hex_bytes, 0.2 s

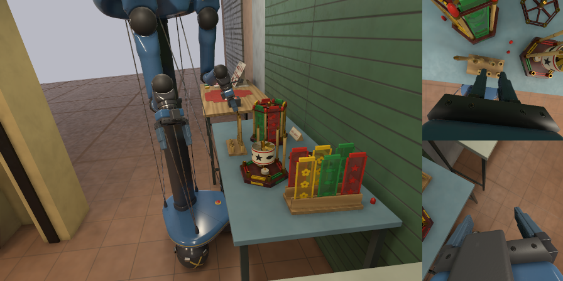R -155 349 746, 17 85 -49, -75 -22 -63, 94. L 101 415 1301, 31 95 1, 4 0 -100, 28. Base. Camera 1447, -4 42 91, 100 9 0

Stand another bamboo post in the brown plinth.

8008008008008008000008008038BE800800800B3D800800800
